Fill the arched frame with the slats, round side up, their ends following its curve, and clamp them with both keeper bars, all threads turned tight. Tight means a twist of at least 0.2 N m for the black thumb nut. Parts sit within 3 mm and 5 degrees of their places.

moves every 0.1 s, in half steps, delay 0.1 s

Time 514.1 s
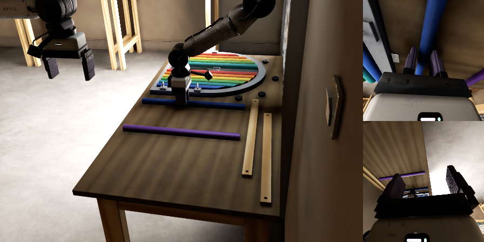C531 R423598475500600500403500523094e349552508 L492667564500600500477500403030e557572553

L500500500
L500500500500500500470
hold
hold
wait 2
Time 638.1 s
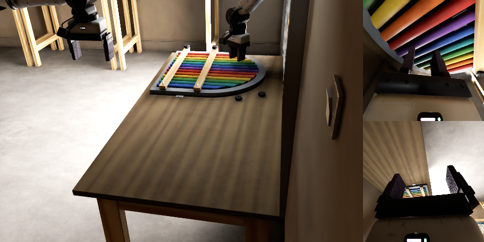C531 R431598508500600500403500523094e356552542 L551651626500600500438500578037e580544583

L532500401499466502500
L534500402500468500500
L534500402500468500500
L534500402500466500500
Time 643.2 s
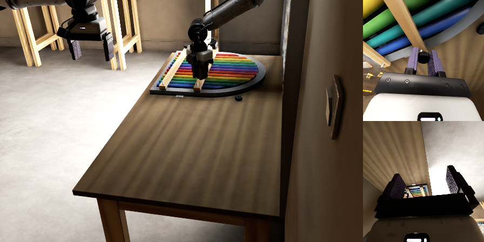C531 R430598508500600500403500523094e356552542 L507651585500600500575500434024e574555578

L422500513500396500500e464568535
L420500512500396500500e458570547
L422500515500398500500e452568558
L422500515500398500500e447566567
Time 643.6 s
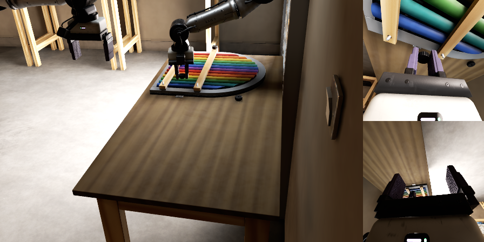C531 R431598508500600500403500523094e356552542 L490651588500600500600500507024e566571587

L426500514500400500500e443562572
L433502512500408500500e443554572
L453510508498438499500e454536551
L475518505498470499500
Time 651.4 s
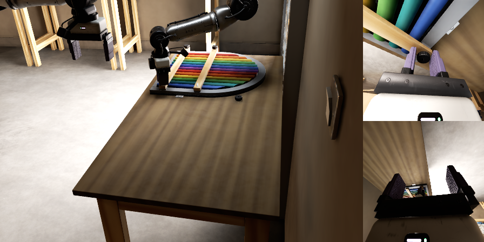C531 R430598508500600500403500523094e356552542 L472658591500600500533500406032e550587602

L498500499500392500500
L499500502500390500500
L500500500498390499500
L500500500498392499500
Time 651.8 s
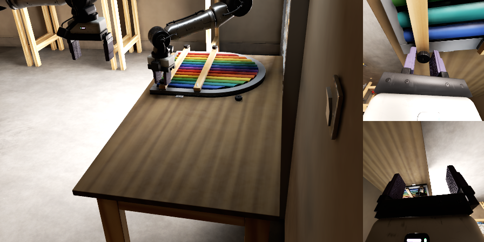C531 R430598508500600500403500523094e356552542 L472658591500600501592501461032e545588619

L498500499500392500500e449494587
L500500500500408500484
L500500500500452500500
L500500500498488499500
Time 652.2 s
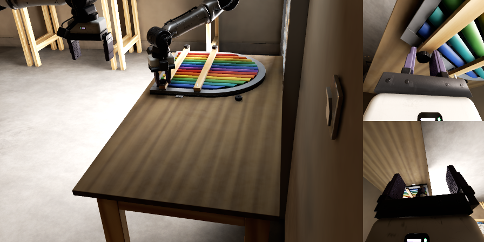C531 R430598508500600500403500523094e356552542 L472658591500600500593500538032e535586637

hold
L500500500500500500500
hold
L500500500500518500500
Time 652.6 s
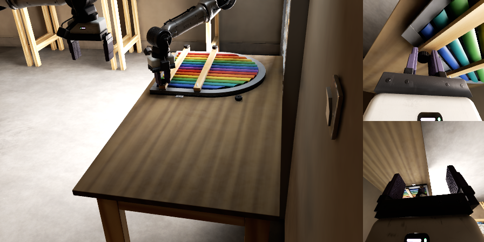C531 R430598508500600500403500523094e356552542 L472658591500600500590500543026e534586639

L500500500500560500500
L500500500500596500500
L500500500500608500500e554506404
L500500500500610500500
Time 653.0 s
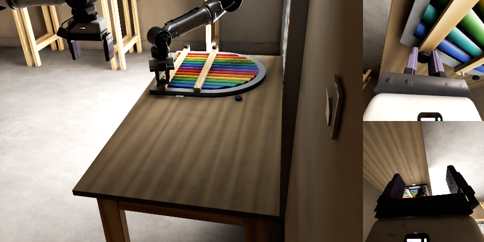C531 R431598508500600500403500523094e356552542 L472658591500600500600500504026e540587629

L500500500500610500500
L500500500500610500500
L500500500500610500500
L502500501500610500500
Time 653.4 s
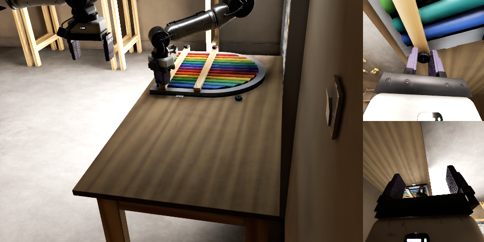C531 R431598508500600500403500523094e356552542 L472658591500600500570500428026e548588610

L502500501500610500500
L502500501500610500500
L502500501500608500500
L502500501500608500500
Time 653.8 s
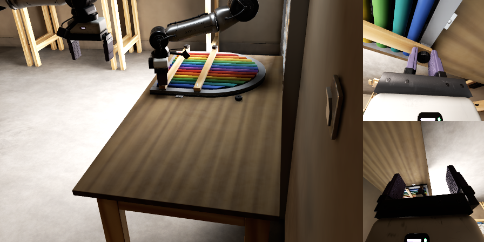C531 R430598508500600500403500523094e356552542 L472658591500600500493500400026e550587593

L502500501500610500500
L502500501500610500500
L500500500500610500500e486492433
L500500500500610500500
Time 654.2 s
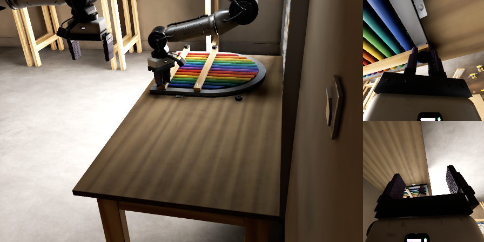C531 R430598508500600500403500523094e356552542 L472658591500600500422500438026e549586579

L500500500500608500500
L500500500500608500500
L500500500500610500500
L500500500500610500500
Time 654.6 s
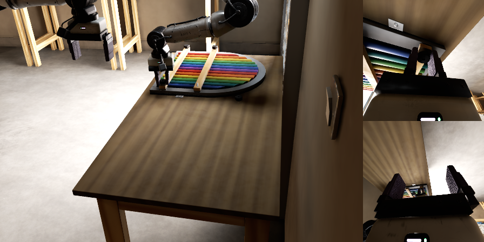C531 R430598508500600500403500523094e356552542 L472658591500600500401500516026e545584566

L500500500500610500500
L500500500500610500500
L500500500500608500500
L500500500500592500500
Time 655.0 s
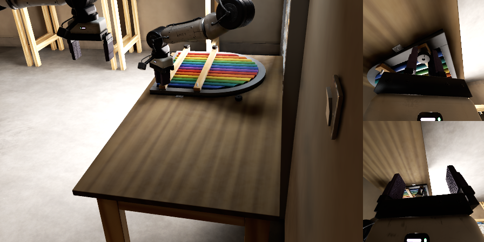C531 R430598508500600500403500523094e356552542 L472658591500600500446500584026e538582552

L500500500500550500500
hold
hold
hold
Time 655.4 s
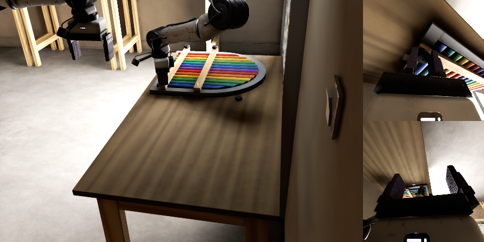C531 R431598508500600500403500523094e356552542 L472658591500600500486500599026e533580545

L500500500500500500510
L500500500500500500507
hold
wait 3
L500500500500482500500
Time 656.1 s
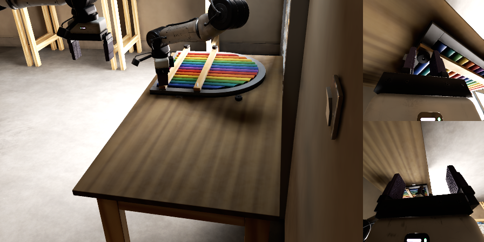C531 R431598508500600500403500523094e356552542 L472658591500600500486500599033e533580545

L500500500500440500500
L502500501500404500500
L502500501500392500500
L500500500500390500500
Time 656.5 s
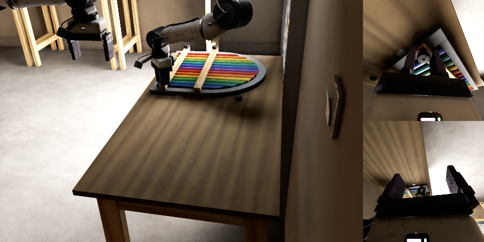C531 R430598508500600500403500523094e356552542 L472658591500600500448500585033e538582552

L498500499500390500500
L500500500500392500500
L500500500498392499500
L500500500498392499500
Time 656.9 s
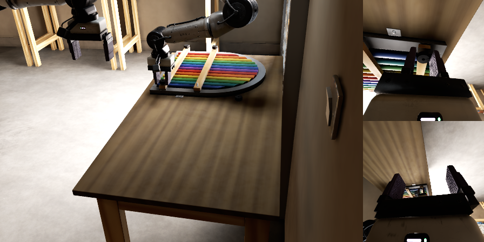C531 R430598508500600500403500523094e356552542 L472658591500600501402500518033e545584566

L499500502497390501500
L500500500500390500500
L500500500500392500500e510506554
L500500500498392499500
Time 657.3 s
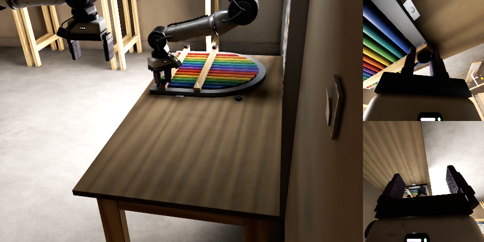C531 R431598508500600500403500523094e356552542 L472658591500600500421500439033e549586579

L500500500498390499500
L499500502500390500500
L500500500500392500500
L500500500500392500500
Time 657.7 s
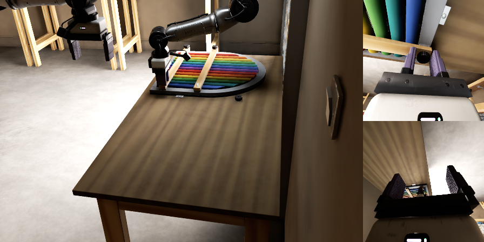C531 R431598508500600500403500523094e356552542 L472658591500600500492500400033e550587593

L498500499498392499500
L500500500498390499500
L499500502500390500500
L500500500500392500500e477500579
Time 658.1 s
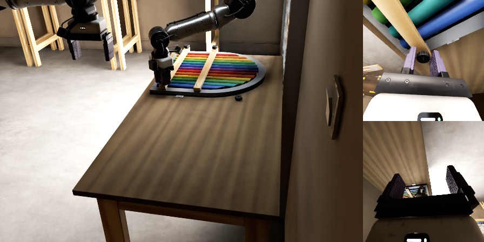C531 R430598508500600500403500523094e356552542 L472658591500600500568500427033e548587610

L500500500498392499500
L500500500498392499500
L497500501500390500500
L498500499500390500500e438494589
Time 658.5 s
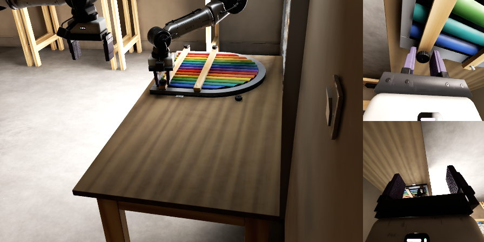C531 R431598508500600500403500523094e356552542 L473658591500600500600500502033e541587628

L500500500498392499500
L500500500498410499483
L499500502500452500500
hold
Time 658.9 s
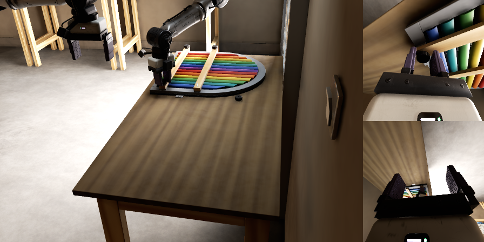C531 R430598508500600500403500523094e356552542 L472658591500600500569500572033e526585647

hold
L497500501500500500500
hold
hold
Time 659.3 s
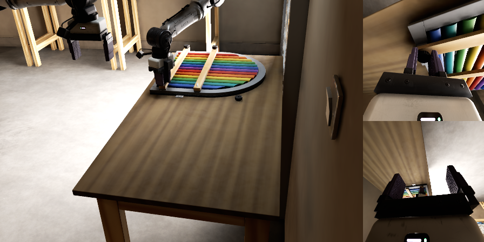C531 R431598508500600500403500523094e356552542 L473658591500600500565500576026e524585648

hold
L497500501500518500500e521502481
L497500501500562500500
L497500501500596500500
